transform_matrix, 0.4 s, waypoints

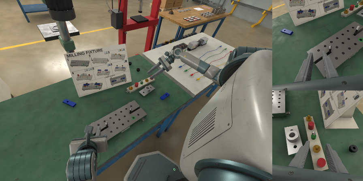R 478 -484 944, 46 55 -70, 77 -64 0, 49. L 479 112 992, 48 -54 -69, -75 -66 0, 28. Camera 220 255 1603, 29 -60 -75, -84 -54 10
right matrix: 0.447 0.766 0.462 0.478 0.536 -0.642 0.548 -0.484 0.717 0.003 -0.698 0.944; gripper: 0.049
left matrix: 0.458 -0.748 0.480 0.479 -0.515 -0.664 -0.542 0.112 0.724 0.001 -0.690 0.992; gripper: 0.028

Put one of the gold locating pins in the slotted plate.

right matrix: 0.446 0.767 0.462 0.491 0.534 -0.642 0.550 -0.469 0.718 0.002 -0.696 0.895; gripper: 0.038
left matrix: 0.459 -0.748 0.480 0.479 -0.515 -0.664 -0.542 0.112 0.724 0.002 -0.690 0.992
